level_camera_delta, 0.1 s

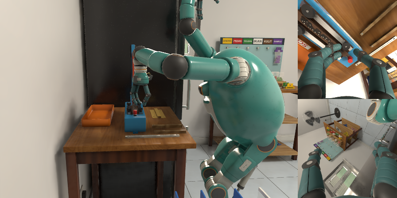R 363 -243 1475, 52 71 47, -72 66 -21, 126, tips 0 -75 146, 12 74 147, -12 74 147. L -38 255 1087, 0 100 -1, 74 -1 -67, 29, tips 0 24 146, 12 -23 146, -12 -23 146. Base. Camera 381, 0 21 98, 100 -1 0

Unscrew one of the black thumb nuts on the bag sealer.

R500500500t500500500 L499514502500522500496t500495500i500503500m500503500 B500500500
